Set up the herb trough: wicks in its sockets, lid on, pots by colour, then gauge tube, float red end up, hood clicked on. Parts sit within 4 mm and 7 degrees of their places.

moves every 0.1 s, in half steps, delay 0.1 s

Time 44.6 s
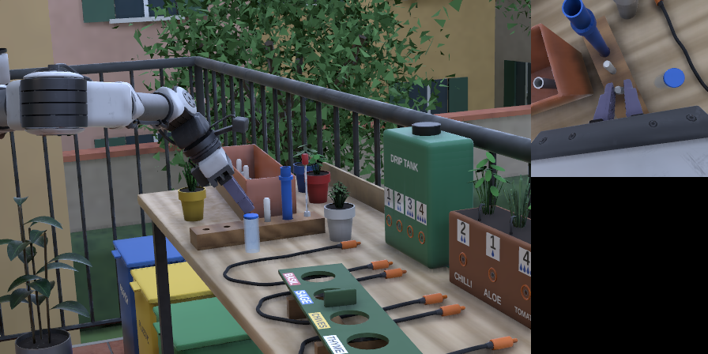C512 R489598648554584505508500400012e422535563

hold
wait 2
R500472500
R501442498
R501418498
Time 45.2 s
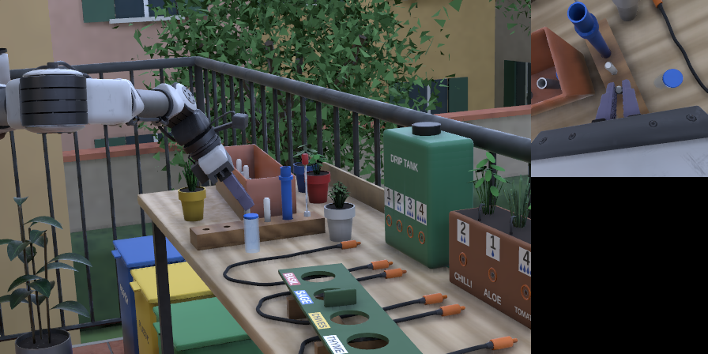C512 R489595648555584505508500400011e422534563

R500412500
R501408511500498500500
R501410527498496499500
R499426560500492500500
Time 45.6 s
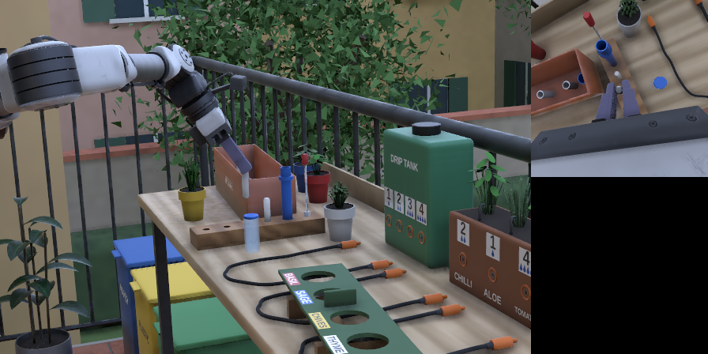C512 R489577650555584505509500400011e420525564

R495446590499486502500
R496466613499482502500
R494478620498482499500
R494488620500484500500
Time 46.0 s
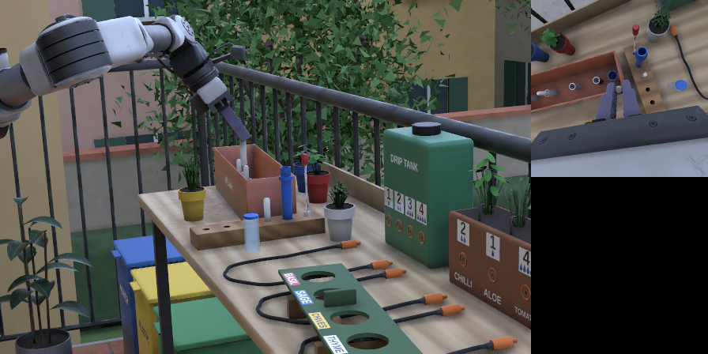C512 R488566668553584510519500402011e429518574

R493496614500484500500
R495506606500486500500
R495514598501488498500
R494524594502490501500
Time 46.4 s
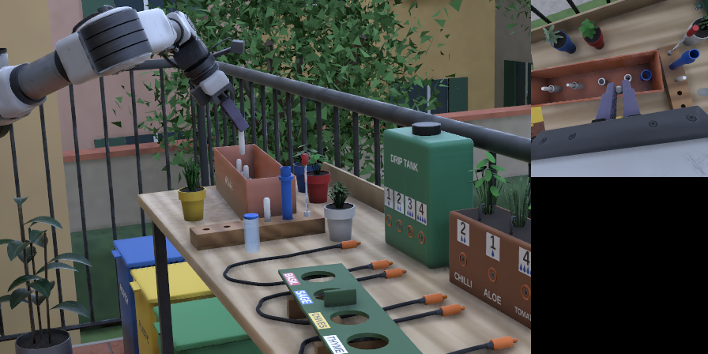C512 R487566691552584515528499404011e442515591

R494526585502490501500
R496520555
R498508522
hold
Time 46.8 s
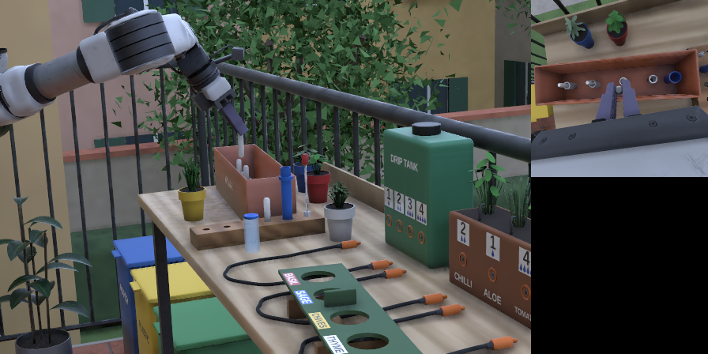C512 R486570705551584518533500406011e449517604

hold
hold
R515528506
R529552509
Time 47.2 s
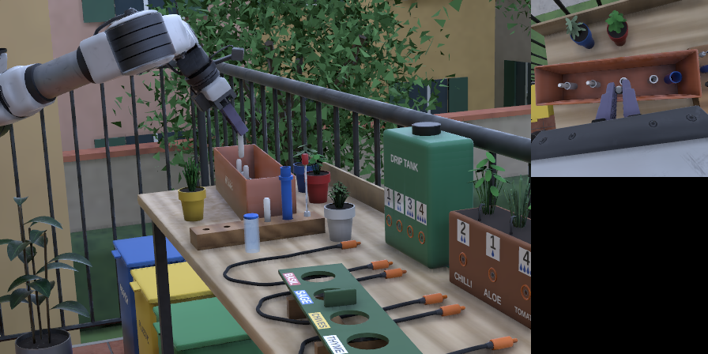C512 R486570705551584518533500406011e449517604

R530564510
R525554508
R515544504
R508538502
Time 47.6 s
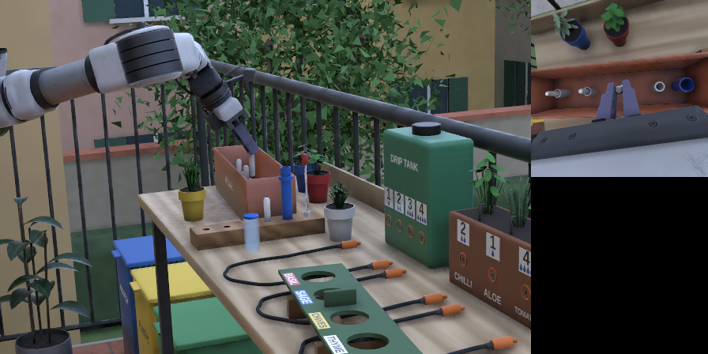C512 R492582707551584518533500406011e452523607

R501536502
R499534502
R500538500
R500540500
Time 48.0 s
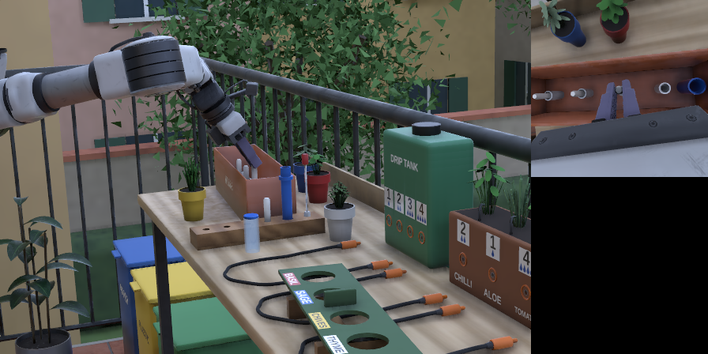C512 R493589707551584518533500406011e453527608

R500542500
R500540500
R500526500
hold
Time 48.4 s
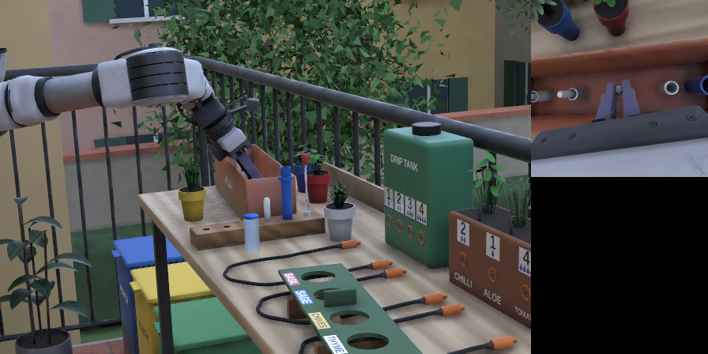C512 R493598707551584518533500406011e454531608

R498504499500500500497
hold
hold
hold
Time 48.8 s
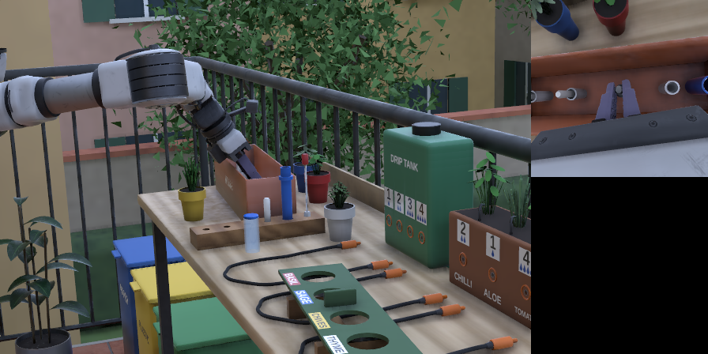C512 R493598707552583519533500406011e454532608

hold
hold
hold
R500500500500500500500
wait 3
R500500500500500500513
hold
hold
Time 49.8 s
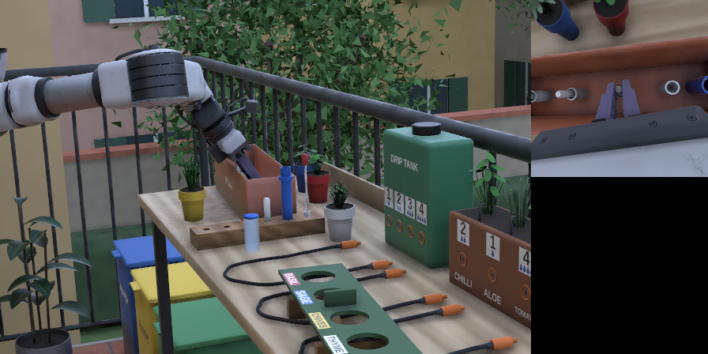C512 R493598707552583519534500406011e454532608

hold
hold
hold
R501486498499500502500
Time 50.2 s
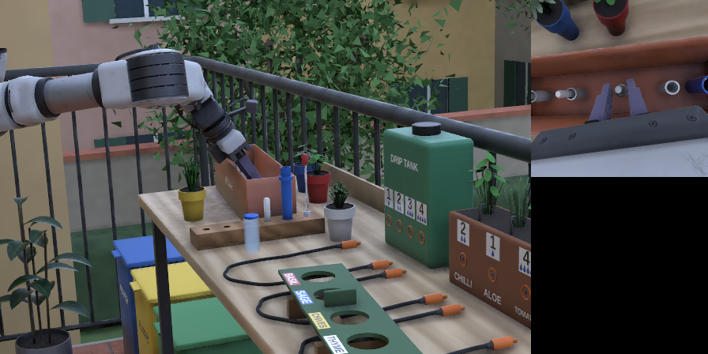C512 R493598707552583519534500406024e454532608

R501448496
R503416480499502502500
R502408451500506500500
R504420422500510500503
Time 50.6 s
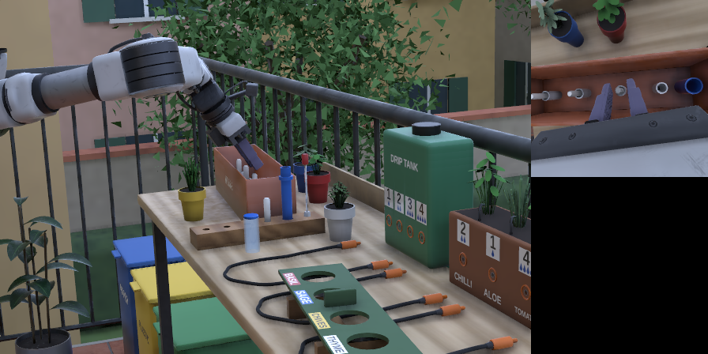C512 R493586705551584518533500405024e453527606

R507436403500514500500
R507448394500516500500
R506462390500516500500
R506478390500516500500
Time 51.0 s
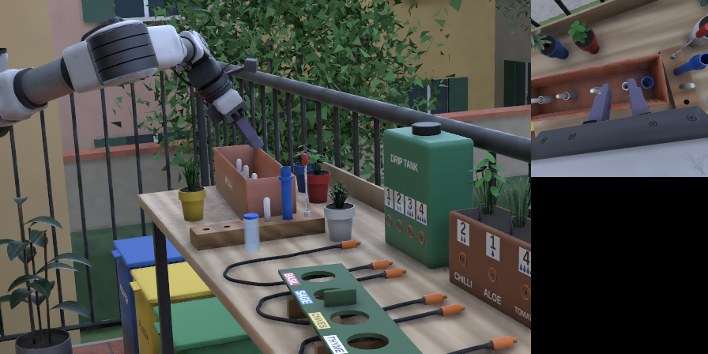C512 R493574685553584513524500403027e444520591

R506500398500516500500
R503522408498514499500
R503542418498512499500
R504554422500510500500
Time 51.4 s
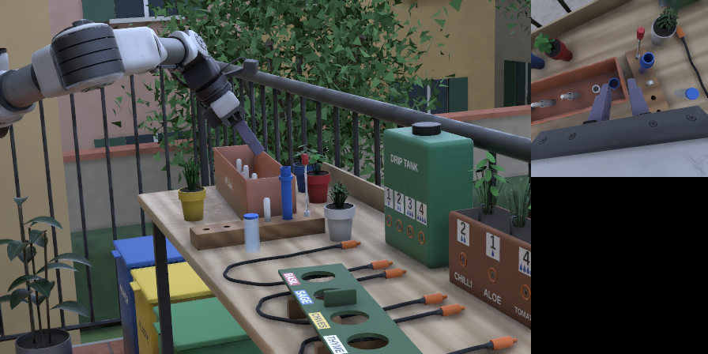C512 R494575665554584507514500401027e433520577

R503564426500508500500
R503558441500506500500
R500534467
hold
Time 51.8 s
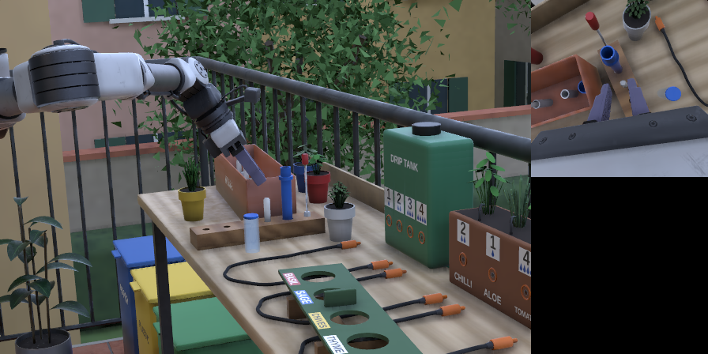C512 R495586652555584505508500400027e426526568

hold
R500500500
R502502501
R510520501
R518544503
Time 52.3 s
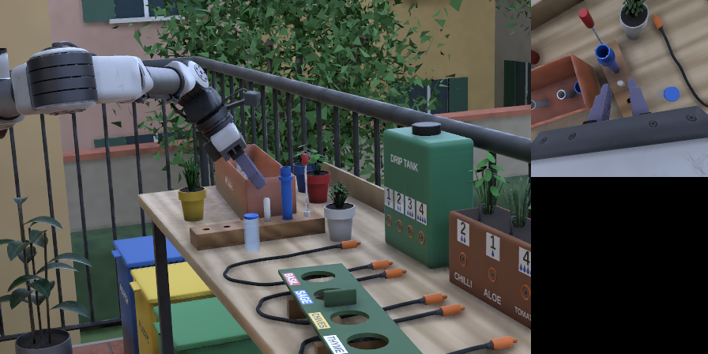C512 R495587651555584505508500400027e425527567

R518556503e516524508
R512552503
R506532502
hold
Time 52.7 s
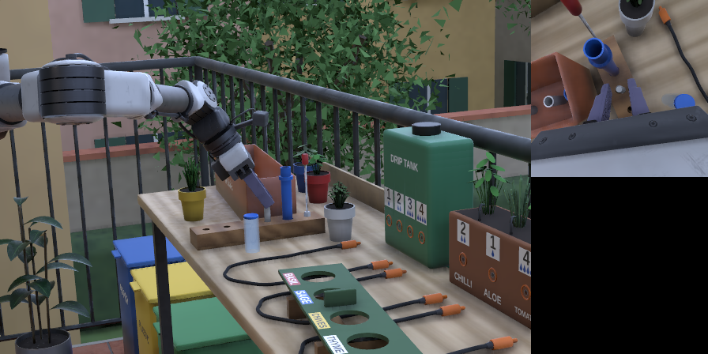C512 R498597651555584504508500400027e428531568

R500502500
R500500500500500500482
hold
hold
hold
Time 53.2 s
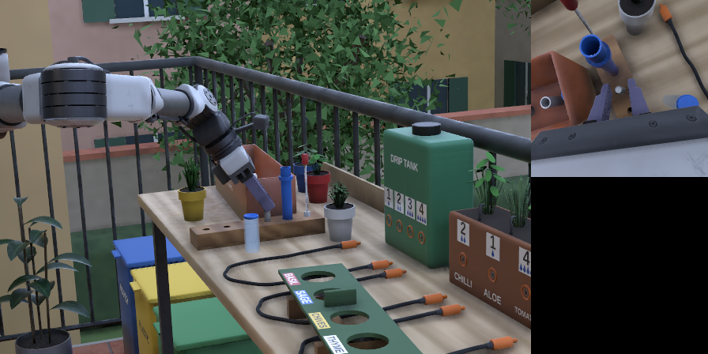C512 R498598651555584504508500400022e428533569

hold
hold
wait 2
R500472500
R500444500
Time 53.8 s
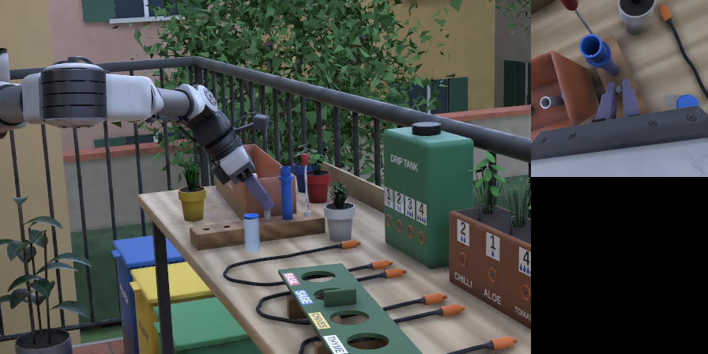C512 R498598651555584504508500400011e428533569

R498424506
R497420512499498502500
R495410528499496502500
R491404541500494500500
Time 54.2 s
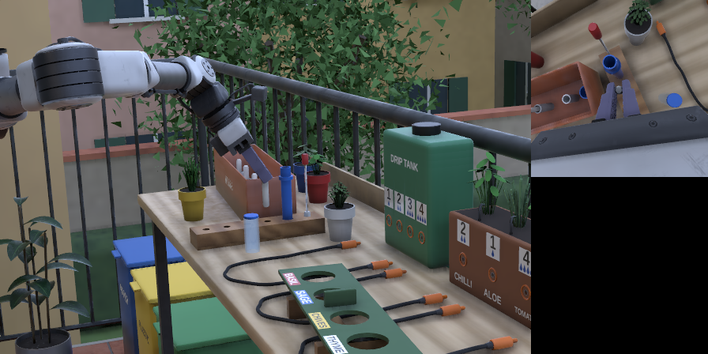C512 R498583653554584505509500400011e427526569

R486416561500492500500
R482440576500488500500
R481478590500484500500
R479508596500484500500
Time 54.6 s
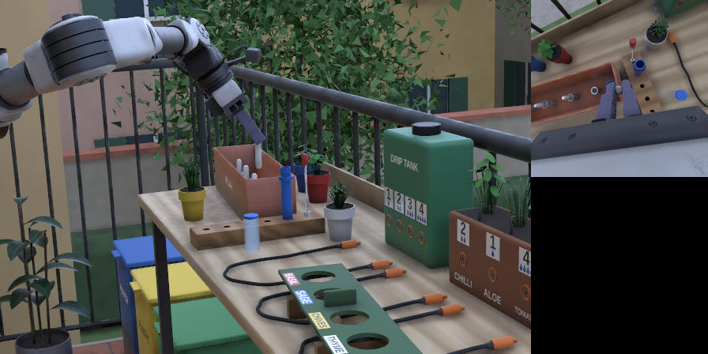C512 R495568666554584509516500401011e430517575

R479520596500486500500
R479516588500488500500
R485510556
hold
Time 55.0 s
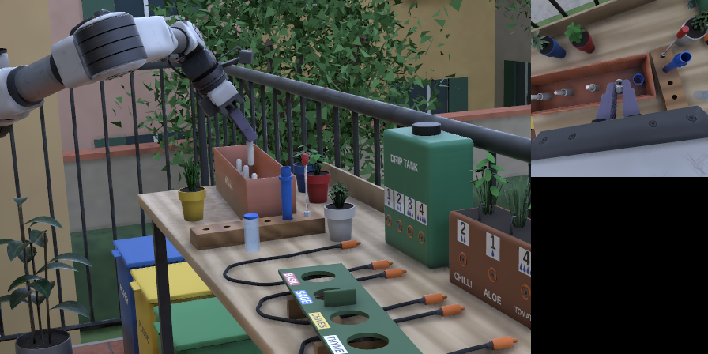C512 R491571685553584513525500403011e440517587

hold
hold
hold
R515526504
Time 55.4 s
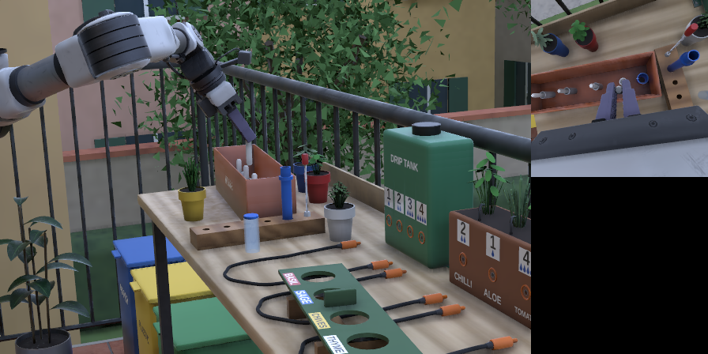C512 R490571686553584514525500403011e441517589

R529552508
R533562509
R525552508
R514542504
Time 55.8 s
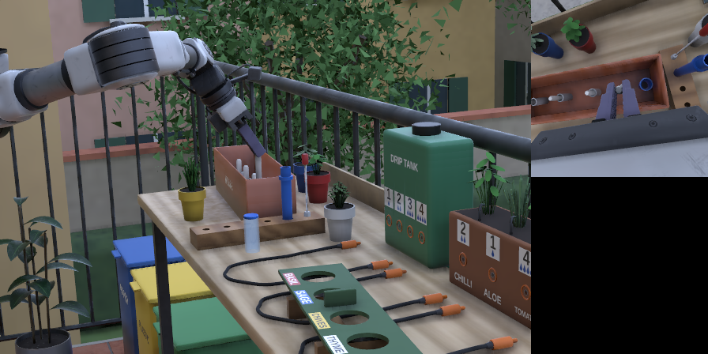C512 R496580687552584514525500403011e444521591

R508538502
R502536501
R500534500
R500536500
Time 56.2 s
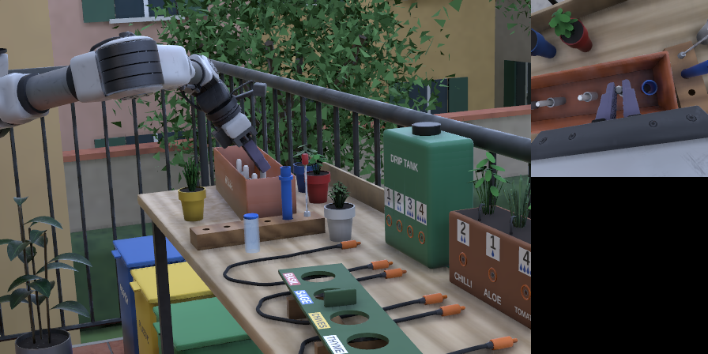C512 R497588687553584513525500403011e446526592

R500540500
R500542500
R498538499e504512501
R499524502
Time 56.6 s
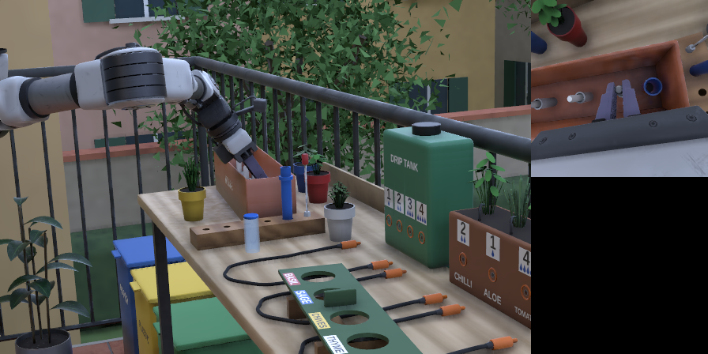C512 R497596687553584513525500403011e447530593

hold
R500502500
hold
hold
R500502500500500500513
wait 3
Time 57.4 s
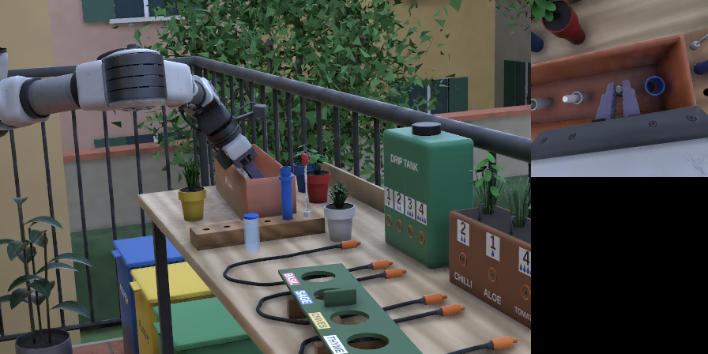C512 R497598687553584514525500403011e447530593

hold
hold
R501478498
R502440494
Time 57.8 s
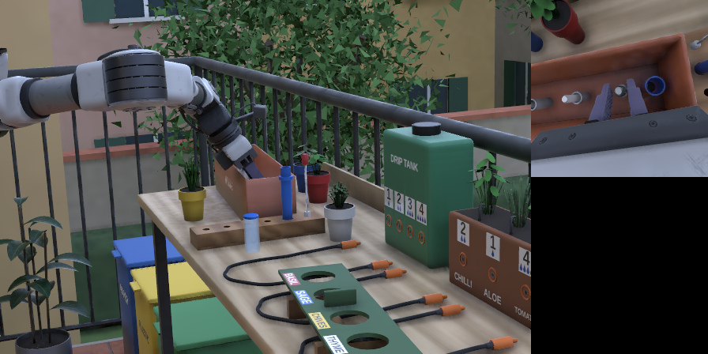C512 R497598687553584514525500403024e448531593

R505412474
R509414442501500498500
R513428417501502496500
R515438403
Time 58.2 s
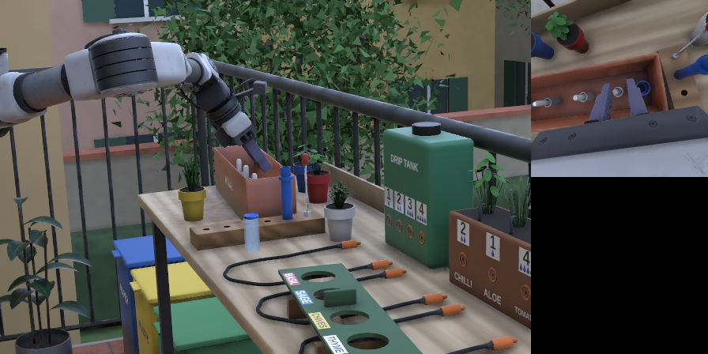C512 R498584682553584514525500403024e443523588

R516446399501502496500
R514454396501502496500
R515468394501502496500
R516480391501502496500
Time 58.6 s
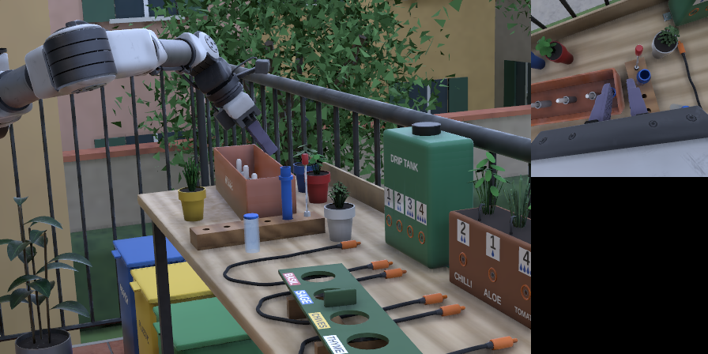C512 R500573662556582513524500403024e429520573

R517494385502502494500
R518502383502502494500
R518510383502502494503
R518514383502502494500
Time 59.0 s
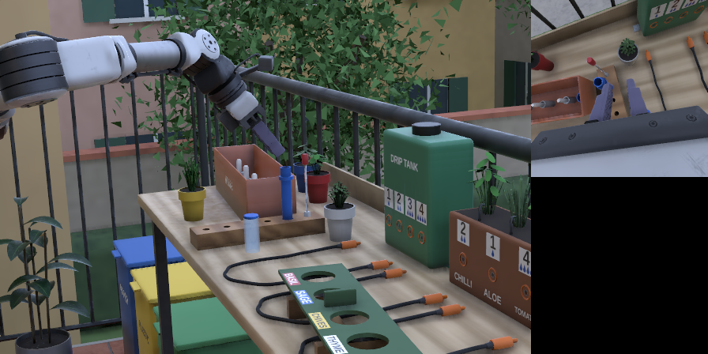C512 R504570639559580514523500403024e413524560

R517518385502502494500e428528461
R517518385502502494500
R515518386502502494500
R516518384502502494500
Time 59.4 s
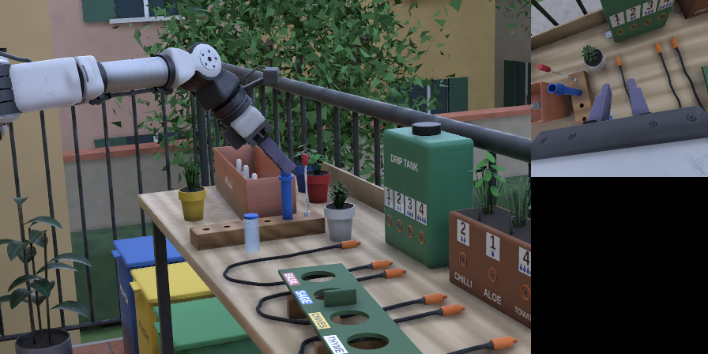C512 R507573616562577514522500402027e399530552

R517518385501502496500
R517518387499502496500
R517518387500504494500
R517518385502504494500
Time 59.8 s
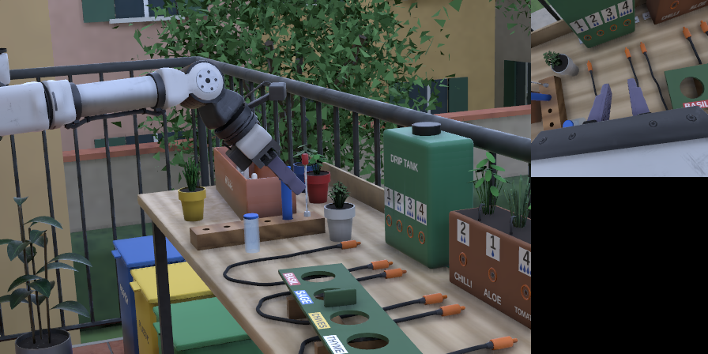C512 R510577592564575514521500402027e389537548

R517518387502502494500
R516516391502502494500
R514514396
R513508400501502496500
